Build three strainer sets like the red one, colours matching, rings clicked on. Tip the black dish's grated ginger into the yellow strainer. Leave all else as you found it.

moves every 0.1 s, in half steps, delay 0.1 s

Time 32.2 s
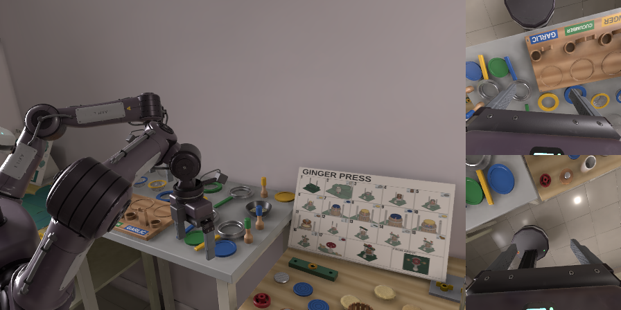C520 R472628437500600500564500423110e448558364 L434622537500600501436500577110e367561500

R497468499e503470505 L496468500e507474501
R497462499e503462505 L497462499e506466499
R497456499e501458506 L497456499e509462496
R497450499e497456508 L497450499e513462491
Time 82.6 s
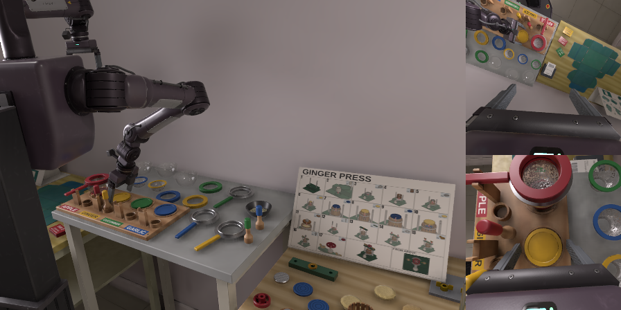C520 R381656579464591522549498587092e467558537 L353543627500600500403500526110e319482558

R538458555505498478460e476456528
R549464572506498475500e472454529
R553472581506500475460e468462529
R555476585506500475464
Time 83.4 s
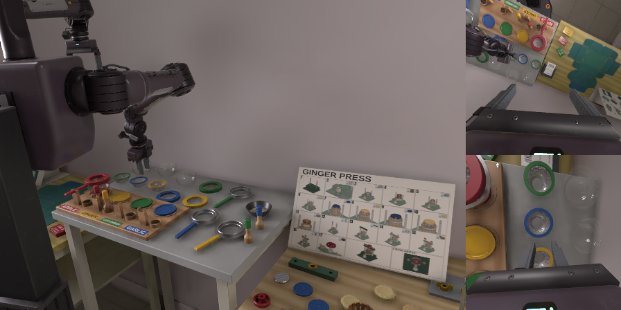C520 R402644612498595530542474587030e455544547 L353543627500600500403500526110e319482557

R549504574506500477500
R536510556506498479500
R522516532506498484500
R511510513505500491500
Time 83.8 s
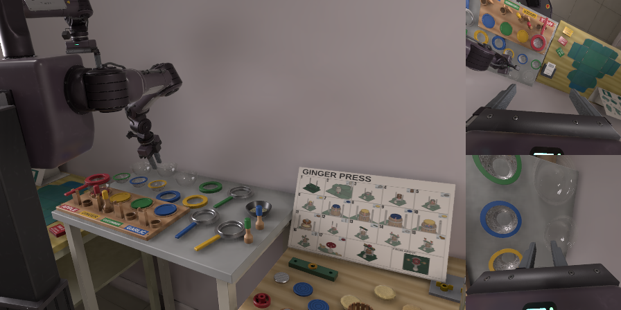C520 R411646627513593534536464586030e444544552 L353543627500600500403500526110e318481558

hold
hold
hold
hold
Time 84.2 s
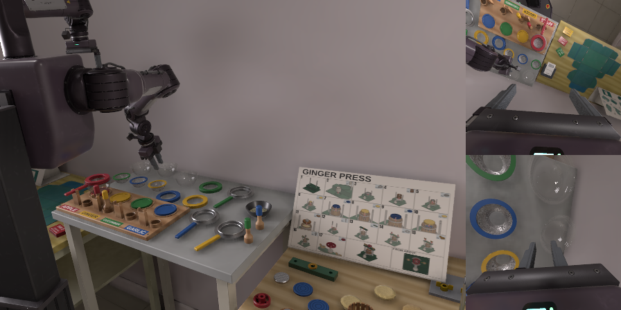C520 R412647628515592535535462585030e442545553 L353543627500600501403500526110e318481558

hold
R501500497
R502500495
hold
hold
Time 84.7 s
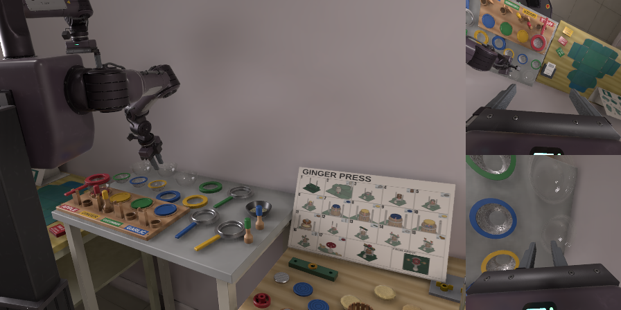C520 R412647628515592535535462586030e442545553 L353543627500600500403500526110e318481558

hold
hold
R501510502
R504522507
R504530507
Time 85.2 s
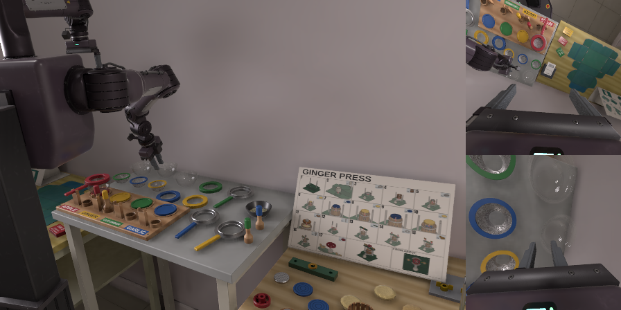C520 R412648628515592535535462585030e442546553 L353543627500600501403500526110e318481558

R504530509
R502530508501498502500
R504524507
R504518505
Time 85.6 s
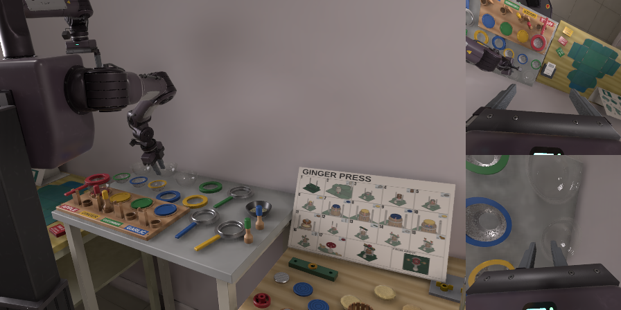C520 R413655631515593535535462586030e438551553 L353543627500600500403500526110e318481558

R504512503502500499470
R502508499
hold
hold
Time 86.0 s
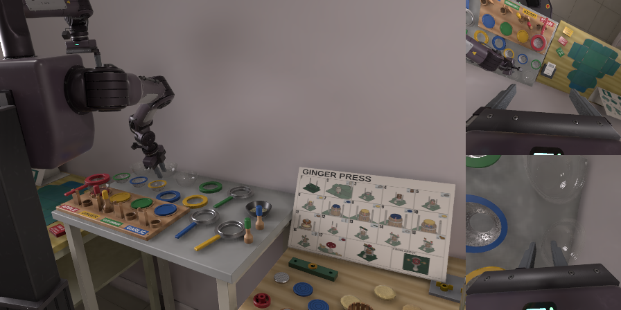C520 R414659632515592536535461586025e436554553 L353543627500600501403500526110e318481558

hold
hold
hold
hold
R501498497500500500500
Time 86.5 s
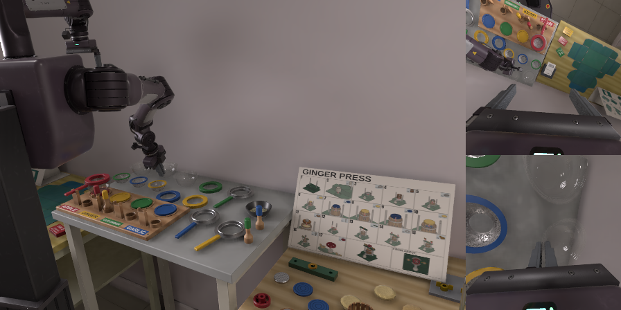C520 R414659632515592536535462586006e436554553 L353543627500600500403500526110e318481558

R501494497
R499480494
R499462489
R498450463e533462499
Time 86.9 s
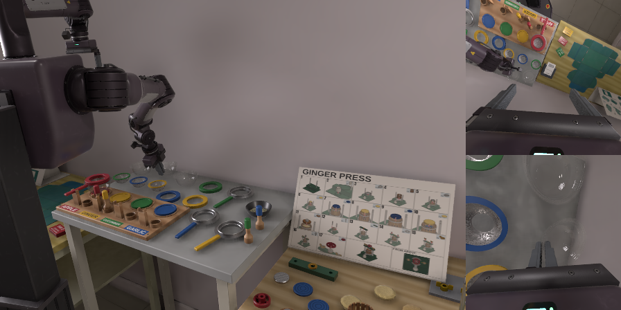C520 R413656632514592535535462586006e437553553 L353543627500600500403500526110e318481558

R492446433e552452492
R491456409e556460486 Le512504503
R488468399e549472483
R487478395e542484482
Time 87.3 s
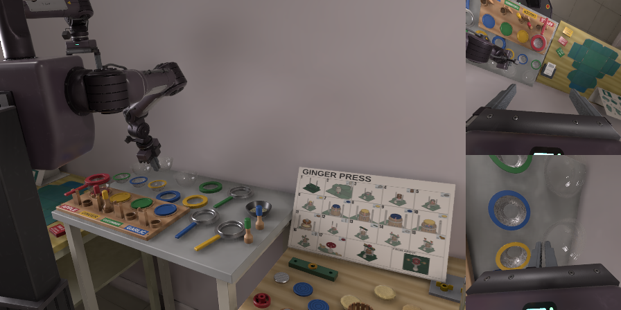C520 R412646617515592536535461585006e448543551 L353543627500600500403500526110e319482557

R485486396e535490485
R485490396e528492489
R487492395e522496489
R487494395e517500494
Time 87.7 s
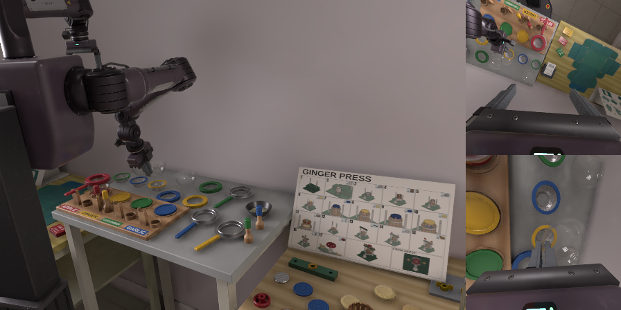C520 R408643594514592536535461585006e457540547 L353543627500600500403500526110e319481557

R486498393e509506496
R486502393e499510498
R485506396e493516504
R485510401e486522507
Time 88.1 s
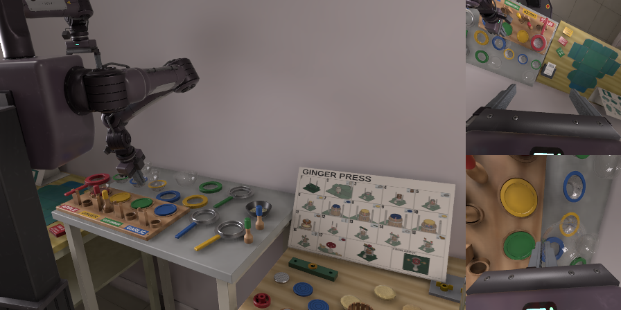C520 R406643571514592536535461585006e459540545 L353543627500600500403500526110e319481557

R487516409e480528510
R490520434e479528508
R493520459e487524504
R497512479e495510503
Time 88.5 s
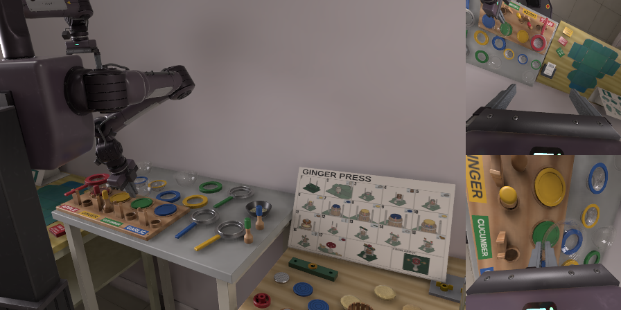C520 R403647554514592536535462586006e455546547 L353543627500600500403500526110e319482557

hold
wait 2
R499498498
R499500498
R499506498
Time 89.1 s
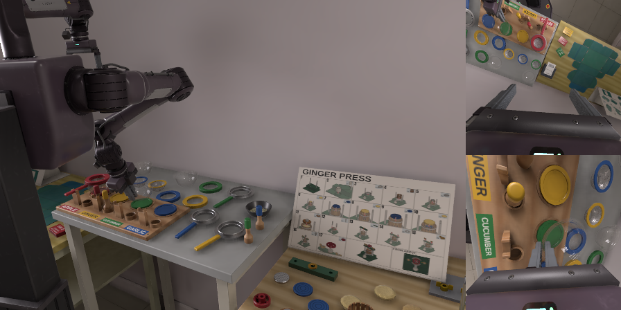C520 R403648553515592535535462586006e454547548 L353543627500600500403500526110e319481557

R498512496
R498516496
R501516497
R499512498
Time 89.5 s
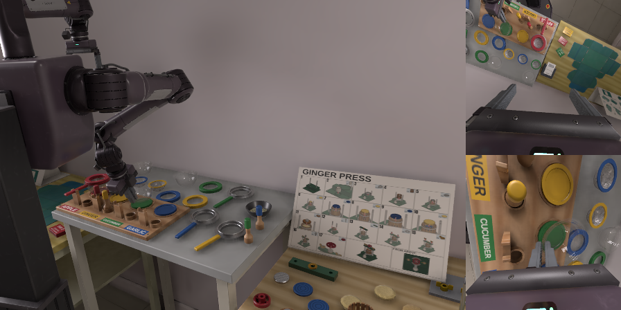C520 R403651553515592535535462586006e453549548 L353543627500600500403500526110e319481557

R499508498500500500518
R498504496
R500502496
hold
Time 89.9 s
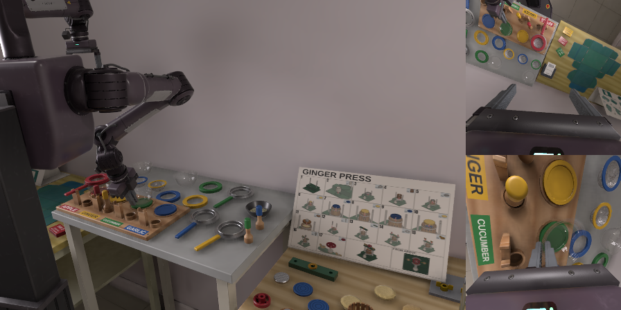C520 R403653553515593535535462586006e453551547 L353543627500600500403500526110e319481557

R499500498
hold
hold
hold
hold
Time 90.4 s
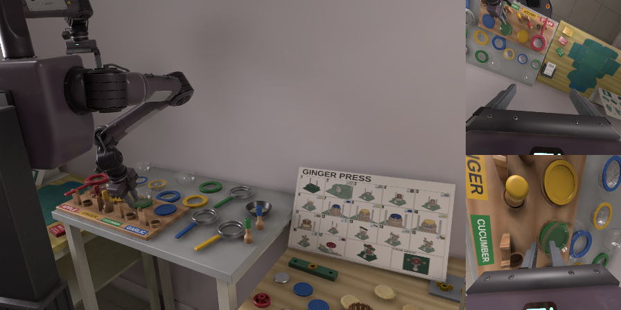C520 R403654553515592535535462586024e453551547 L353543627500600500403500526110e319481557

hold
R497482490
R496464487e494478505
R501444493e492444511
R512432507502500499505e499416507
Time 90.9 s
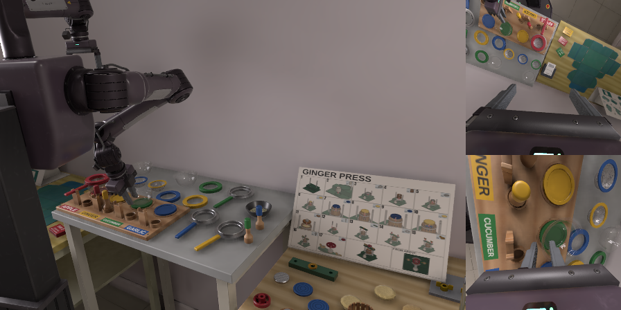C520 R402649552514593535535462586024e453549548 L353543627500600500403500526110e319482557

R533444535e538422482
R552466561e568444462
R562484577
R563496578
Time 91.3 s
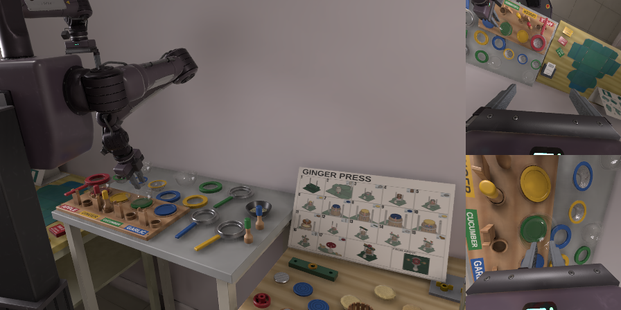C520 R411638562515592536535461586029e459533545 L353543627500600501403500526110e319481557

R563502578
R558504578500500500500
R556510577e532516473
R556516577e523524482
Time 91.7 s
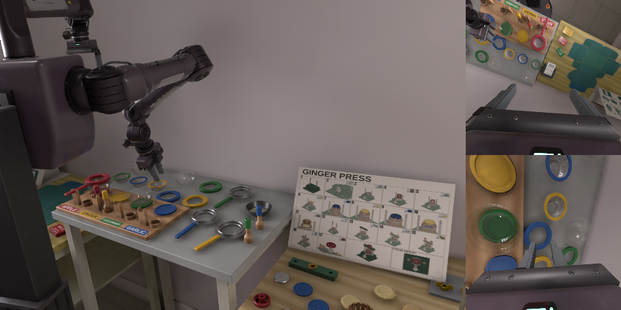C520 R425639580515592535535462586029e471531536 L353543627500600501403500526110e319481557

R556522573e510520493
R548524566e499516503
R534524548
R519520531e496524506
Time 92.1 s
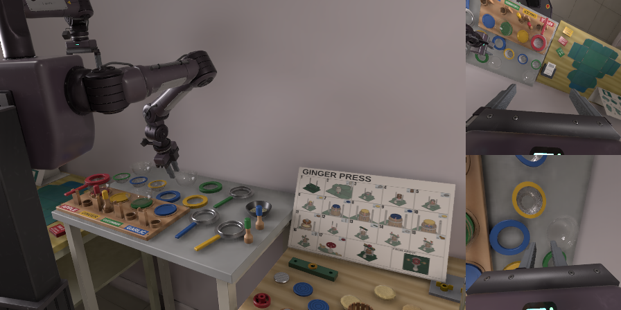C520 R436644596515592535535462586029e474535534 L353543627500600501403500526110e319481557

R507512510
R500502500
hold
hold
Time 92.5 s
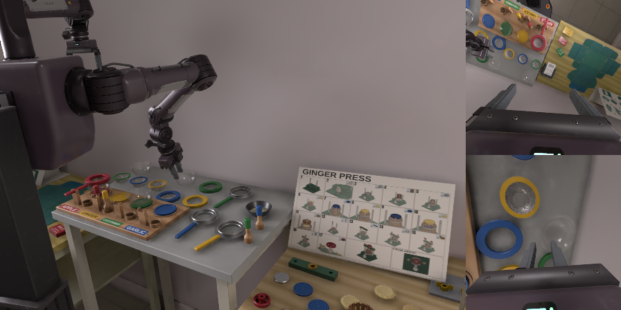C520 R438647598515592535535462586029e474538534 L353543627500600500403500526110e319482557

hold
hold
R497498499
hold
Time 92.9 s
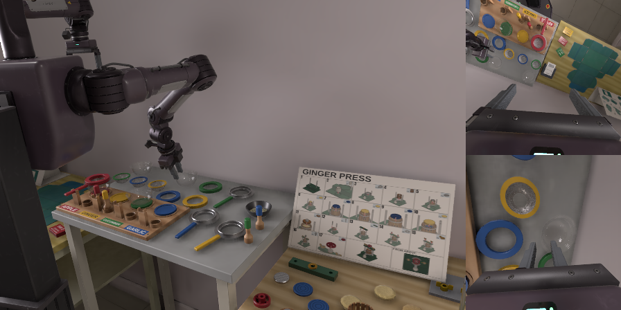C520 R438647598515592535535462586029e474538534 L353543627500600500403500526110e319482557

hold
hold
R499510503
R501522506
R502530508
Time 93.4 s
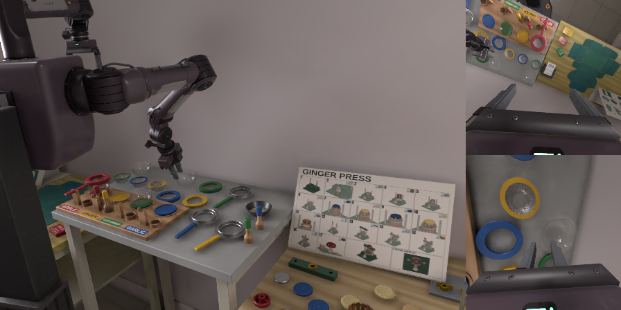C520 R438648599515592536535462586029e473539535 L353543627500600501403500526110e319482557

R503530510
R503528510
R502526508
R500520504500500500500
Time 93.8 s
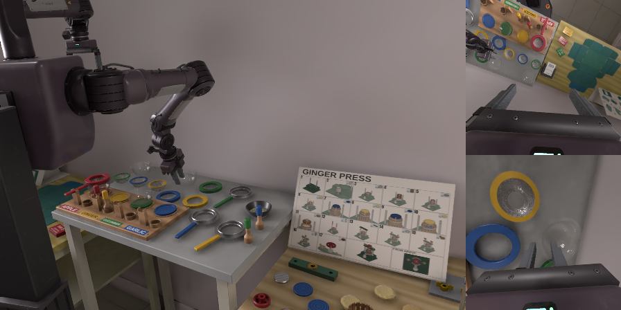C520 R439655602515592535535462586029e471543536 L353543627500600500403500526110e319482557

R501512502500502500471
R501506502
R500500500500500500500
R499498498
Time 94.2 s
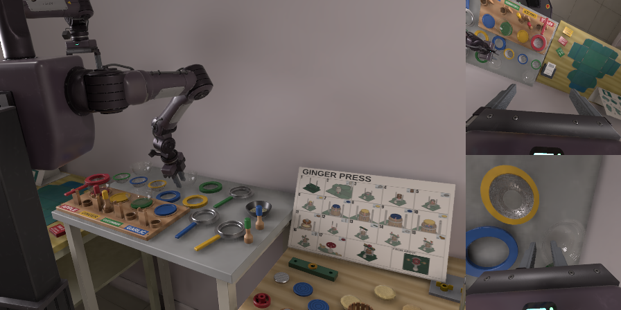C520 R439659603515592535536462585029e470545537 L353543627500600501403500526110e319482557

hold
hold
hold
hold
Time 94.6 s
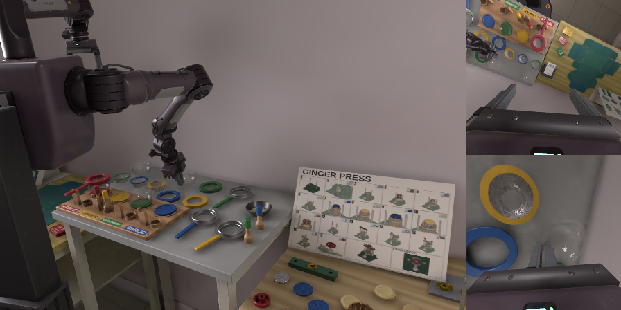C520 R439658603515592535535462585006e470545537 L353543627500600501403500526110e319482557

hold
R498480496500502500500
R497462488500506500500
R490450462500512500500
R483446433500518500500
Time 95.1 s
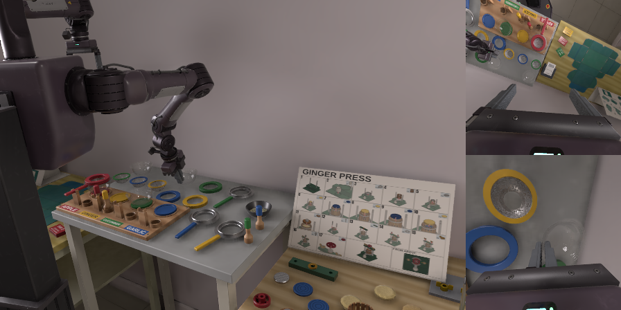C520 R439655602515593535537462585006e471543536 L353543627500600500403500526110e319482557

R479448417502520499500
R477456407499520498500
R475462403500520500500
R474468401500520500500e504492498
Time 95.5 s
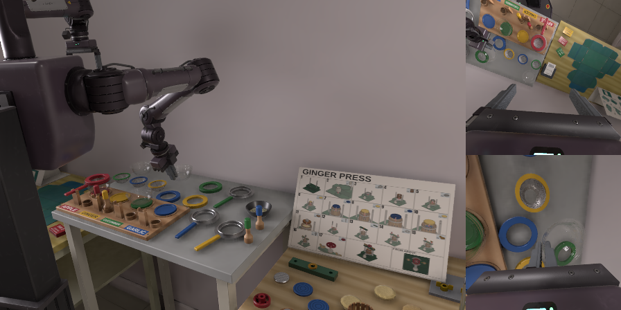C520 R435644585520593532549462579006e476540532 L353543626500600501403500526110e319482557

R475476399499520498500e494496510
R472482398499518498500e479490521
R470490399500518500500e459470540
R472500398500520500500e436462556
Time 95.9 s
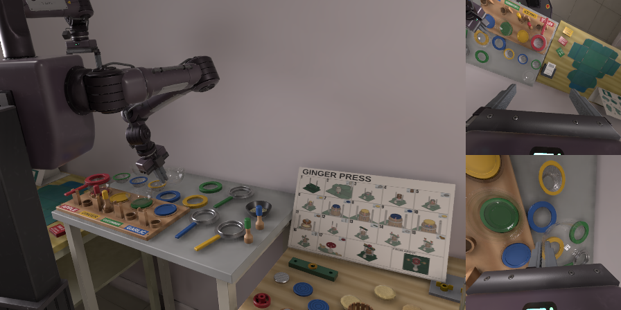C520 R429638563525593529560462571006e475538533 L353543627500600500403500526110e319481557

R478518404499520498500e428488557
R482534418499520498500e441530547
R487542446500516500500e461544526
R495538476500512500500
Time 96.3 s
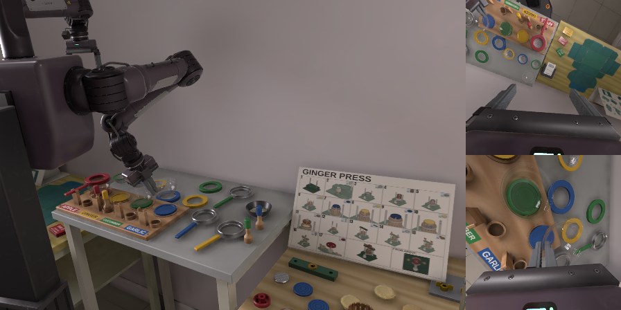C520 R424642543529592525570462561006e461537544 L353543627500600501403500526110e319482557

R499522489
R499506494500502500500
hold
hold
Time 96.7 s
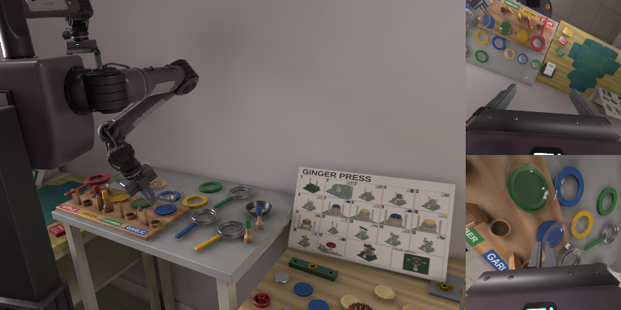C520 R424648540530593523573462557006e458542546 L353543627500600500403500526110e319482557

hold
hold
R500506500
R500514500
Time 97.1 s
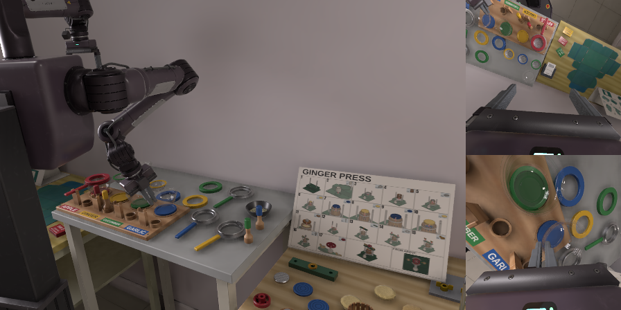C520 R424648540530593523573462557006e458542546 L353543627500600501403500526110e319482557

R501518497
R501518497502500499500
R499512498
R498508496500500500518
